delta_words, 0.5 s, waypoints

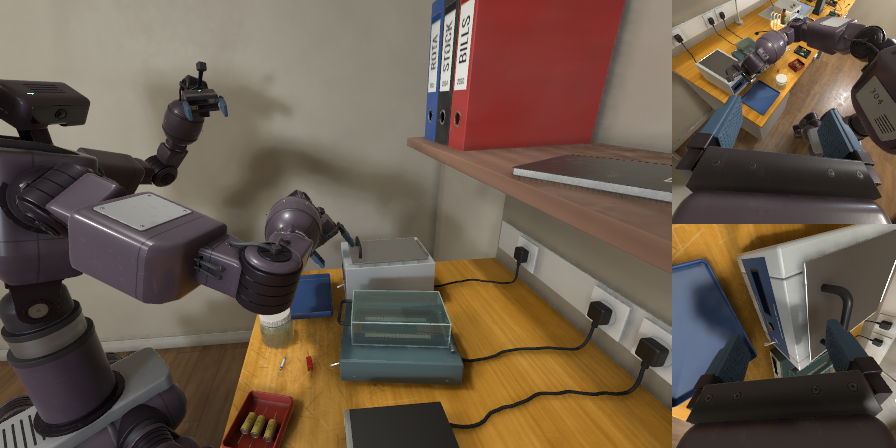R -20 399 800, 57 82 4, 82 -57 4, 94. L -397 12 1026, 47 42 -78, -87 4 -50, 94. Camera 1320, -2 37 93, 100 5 0

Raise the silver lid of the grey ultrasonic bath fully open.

R right 23 down 1 away 1 tipright 1 L away 1
